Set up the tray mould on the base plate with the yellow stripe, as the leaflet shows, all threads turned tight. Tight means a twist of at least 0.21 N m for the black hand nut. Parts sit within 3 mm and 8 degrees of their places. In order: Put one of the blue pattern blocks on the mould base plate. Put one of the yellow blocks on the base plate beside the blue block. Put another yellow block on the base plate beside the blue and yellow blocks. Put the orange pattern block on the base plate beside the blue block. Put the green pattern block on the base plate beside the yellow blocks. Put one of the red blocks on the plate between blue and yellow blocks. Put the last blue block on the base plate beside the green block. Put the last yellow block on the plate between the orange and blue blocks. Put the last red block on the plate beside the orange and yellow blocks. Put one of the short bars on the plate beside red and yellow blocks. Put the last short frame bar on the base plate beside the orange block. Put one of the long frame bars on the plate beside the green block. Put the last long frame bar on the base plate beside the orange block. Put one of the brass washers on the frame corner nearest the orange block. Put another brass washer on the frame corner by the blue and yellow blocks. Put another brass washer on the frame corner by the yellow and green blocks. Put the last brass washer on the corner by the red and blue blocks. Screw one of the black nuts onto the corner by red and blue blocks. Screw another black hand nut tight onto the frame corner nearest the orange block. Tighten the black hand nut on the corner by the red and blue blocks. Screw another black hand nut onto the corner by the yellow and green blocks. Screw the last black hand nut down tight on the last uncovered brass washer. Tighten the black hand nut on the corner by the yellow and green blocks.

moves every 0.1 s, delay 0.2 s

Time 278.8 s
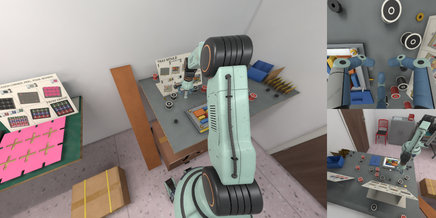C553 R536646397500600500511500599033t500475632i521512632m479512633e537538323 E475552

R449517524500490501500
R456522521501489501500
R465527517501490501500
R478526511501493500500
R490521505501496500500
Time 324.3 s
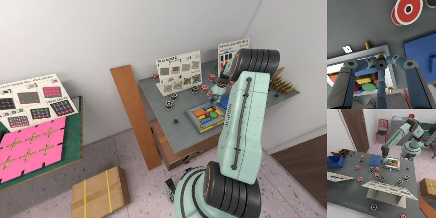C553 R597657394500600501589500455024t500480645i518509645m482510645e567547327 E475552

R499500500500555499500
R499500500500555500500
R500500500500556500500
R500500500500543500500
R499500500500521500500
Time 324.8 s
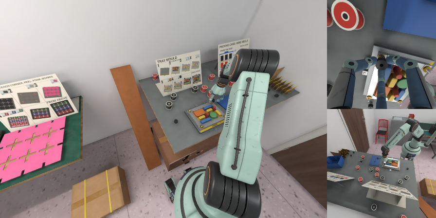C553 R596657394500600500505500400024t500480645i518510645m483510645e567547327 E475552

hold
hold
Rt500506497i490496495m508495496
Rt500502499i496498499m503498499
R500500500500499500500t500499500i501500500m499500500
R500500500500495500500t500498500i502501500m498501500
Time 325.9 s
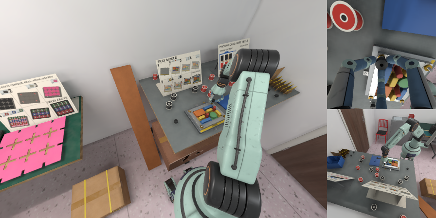C553 R596657394500600500523500403029t500477645i520511645m480510645e567547327 E475552

R500499500500442500500m499501500
R500499500500442500500
R500500500500441501500
R500500500500443501500t500498501i501501501m499501501
R500500500500443500500
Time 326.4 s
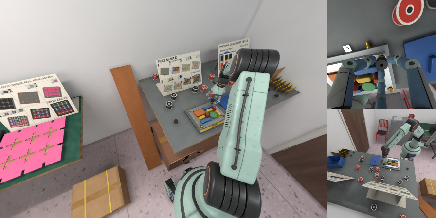C553 R596657394500600500597500477030t500477645i520511645m480511645e566547327 E475552

R500500500500443500500
R500500500499441500500t500499500i501501500m499501500
R500500500499442500500t500499500
R500500500500442501500
R500500500500443501500
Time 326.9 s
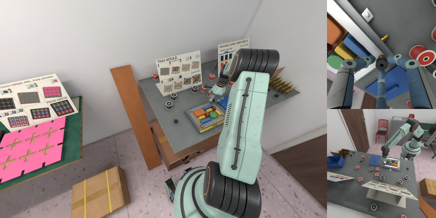C553 R596657394501600500565500576034t500475646i522512646m478512646e566547327 E475552

R500500500500443500500
R500500500500443500500
R500500500500443500500
R500500500499443500500
R500500500499442501500
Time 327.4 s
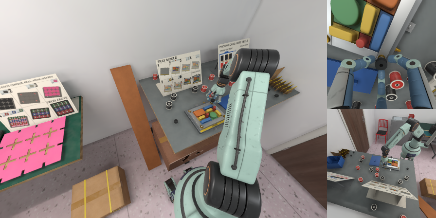C553 R596657394500600500462500592035t500475646i522512646m478513646e566547327 E475552

R500500500500442501500
R500500500500441500500
R500500500500443500500
R500500500500442501500
R500500500500442501500
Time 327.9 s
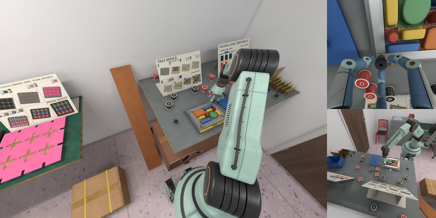C553 R596657394500600500400500508035t500475646i522512646m478513646e566547327 E475552

R500500500500445500500
R500500500500457500500
R500500500500471500500
R500500500500485500500
hold
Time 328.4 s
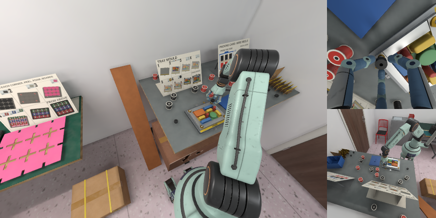C553 R596657394500600500435500424035t500475646i522512646m478513646e567547327 E475552

hold
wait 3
R500501500
hold
hold
hold
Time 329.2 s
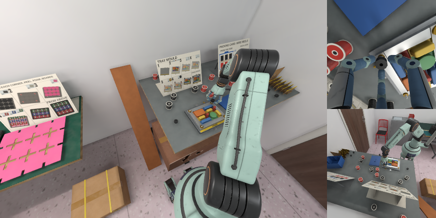C553 R596657394500600500441500419035t500475646i522512646m478513646e566547327 E475552

R501499500t500511500i490495500m509495500
R502499501501501500500t500502499i497498499m503498499
Rt500499500i497499500m502499500
R500500500500505500500t500503499i497498499m503497499
R500500500500524500500t500509498i491494496m509494496
R500500500500544500500t500512496i486492493m514491493
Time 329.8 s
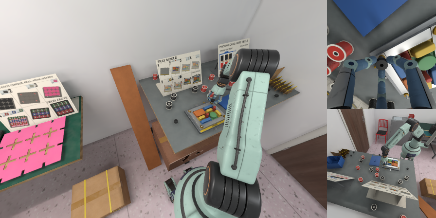C553 R597657394500600500440501420028t500478646i519511646m481512646e567547327 E475552

R500500500500553500500
R500500500500554500500t500511496i485493493m514490493
R500500500500555500500t500511495m514490492
R500500500500556500500
R500500501500556500500i485493492
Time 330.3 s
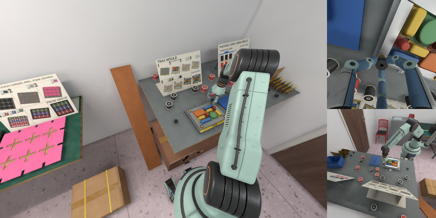C553 R597657394500600500401500483024t500481646i517509646m483511646e567547327 E475552

R500500501500555500500
R500500501500556500500
R500500501500555500500
R500500501500555500500
R500500500500555500500
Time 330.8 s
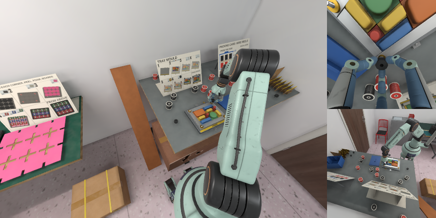C553 R597657394500600500436500577024t500481646i517509646m483511646e567547327 E475552

R501500500500556500500t500512495i484494493m513490493
R501500501500557500500
R500500501500555500500
R500500500500555499500
R501500500500555499500
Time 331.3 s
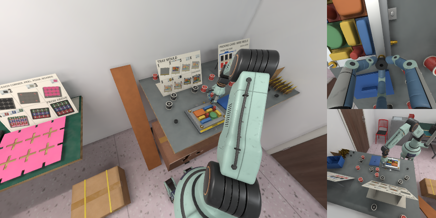C553 R597657394500600500535500594024t500480646i517509646m483511646e567548327 E475552

R501500500500555500500
R501500500500556500500
R501500500500555499500
R500500500500555499500
R500500500500556500500
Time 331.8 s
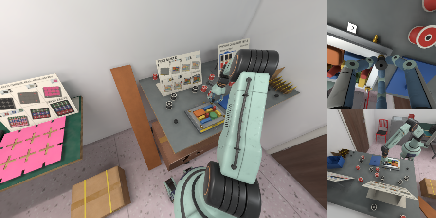C553 R597657394500600500599500516024t500480646i517509646m482511646e567548327 E475552

R500500499500556500500
R500500499500555499500
R500500500500555499500
R500500500500554500500
R500500500500554500500
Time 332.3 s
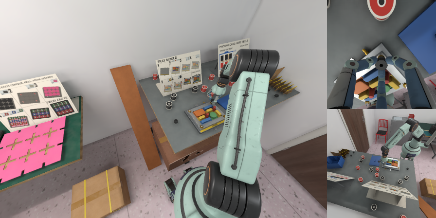C553 R597657394500600500563500422024t500481646i516510646m482511646e567548327 E475552

R500500500500552500500
R500500500500533499500
hold
R499500500500501500500
hold
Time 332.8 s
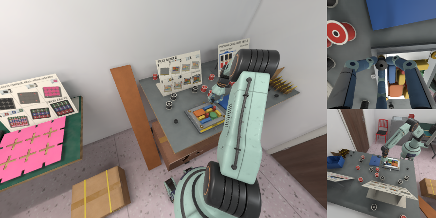C553 R597657394500600501478501402024t500481646i516510646m482511646e567547327 E475552

Rt500509496i489495495m511492495
Rt500503499i496498499m504497499
Rt500499500i501500500m499501500
Rt500497500i502502500m497502500
R500501500500496500500t500496500i503502500m496502500
R500500500500477500500
R500500500500456500500t500498500i502501500m499500500
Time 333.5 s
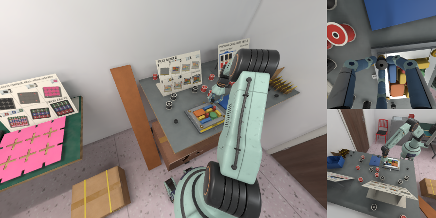C553 R597657394500600501478501402029t500478646i519511647m480512647e567547327 E475552

R500500500500447501500t500498500i502501500
R500500500499445501500
R500500500500445500500
R500500500500445500500i501500500
R500500500500443501500
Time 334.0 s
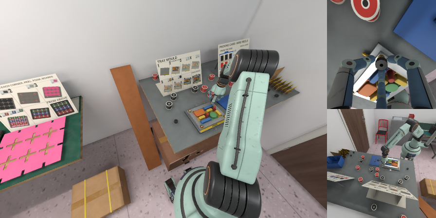C553 R596657394500600500559500420035t500474647i522513647m478513647e567548327 E475552

R500500500500445501500
R500500500500444501500
R500500500501444501500
R500500500501444501500
R500500500500447500500
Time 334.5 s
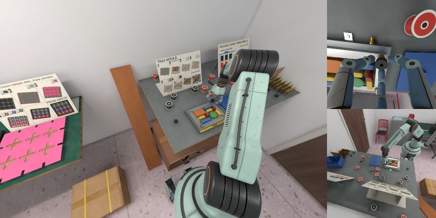C553 R596657394500600500599501512035t500474647i522513647m478513647e567548327 E475552

R500500500500458500500
R500500500500472500500
R500500500500486500500
R500500500
hold
